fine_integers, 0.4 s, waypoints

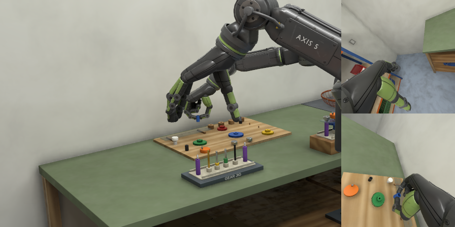R 621 -419 942, 6 1 -100, 96 28 6, 2, tips 18 32 107, 19 55 108, 7 44 69, -10 40 61, -21 39 55. L 312 474 1225, 0 0 -100, -100 0 0, 96, tips 15 12 123, 21 -106 124, 4 -106 125, -13 -107 122, -28 -104 102. Base. Camera 6 1472 1517, 34 -90 -26, -94 -34 -6
62055,-41920,94191,18523,24808,731,233,1754,3211,10667,1899,5493,10837,665,4395,6878,-955,3996,6090,-2078,3930,5534,31223,47422,122454,22215,-22198,-1,9600,1501,1196,12309,2112,-10564,12424,399,-10617,12530,-1256,-10691,12154,-2816,-10435,10223,0,0,0

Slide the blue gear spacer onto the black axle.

57997,-34072,98494,19743,23958,633,0,1738,3349,10559,1970,5056,10617,665,4395,6678,-955,4096,5890,-2077,4030,5434,31256,47453,122419,22219,-22202,9,9600,1500,1196,12309,2112,-10563,12425,399,-10617,12531,-1257,-10692,12153,-2817,-10435,10224,0,-9,-3
